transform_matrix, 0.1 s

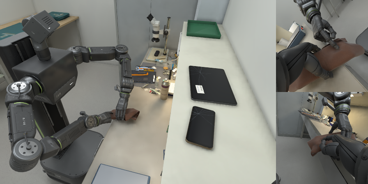R 366 3 740, -14 41 -90, 58 77 26, 0, tips 28 65 79, 24 92 103, 5 34 53, -8 32 49, -18 31 46. L 447 54 761, 7 -1 -100, 5 100 0, 67, tips 14 3 104, 17 -79 105, 3 -73 105, -11 -72 102, -23 -86 87. Base. Camera 775 -613 1525, -25 75 -62, 95 32 1
right matrix: -0.804 0.579 -0.136 0.366 0.485 0.771 0.411 0.003 0.343 0.265 -0.901 0.740; gripper: 0.000; thumb: 0.028 0.065 0.079; index: 0.024 0.092 0.103; middle: 0.005 0.034 0.053; ring: -0.008 0.032 0.049; little: -0.018 0.031 0.046
left matrix: -0.996 0.048 0.073 0.447 0.047 0.999 -0.007 0.054 -0.074 -0.004 -0.997 0.761; gripper: 0.067; thumb: 0.014 0.003 0.104; index: 0.017 -0.079 0.105; middle: 0.003 -0.073 0.105; ring: -0.011 -0.072 0.102; little: -0.023 -0.086 0.087
base: 0.000 0.000 0.000

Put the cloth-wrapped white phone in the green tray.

right matrix: -0.792 0.593 -0.145 0.369 0.506 0.771 0.387 0.000 0.341 0.234 -0.911 0.746; index: 0.017 0.085 0.105; middle: 0.005 0.034 0.054; ring: -0.009 0.032 0.049; little: -0.018 0.032 0.046
left matrix: -0.997 0.041 0.066 0.448 0.041 0.999 -0.001 0.053 -0.066 0.002 -0.998 0.762; gripper: 0.052; thumb: 0.013 -0.023 0.104; index: 0.017 -0.064 0.105; middle: 0.003 -0.070 0.104; ring: -0.011 -0.069 0.102; little: -0.024 -0.084 0.088
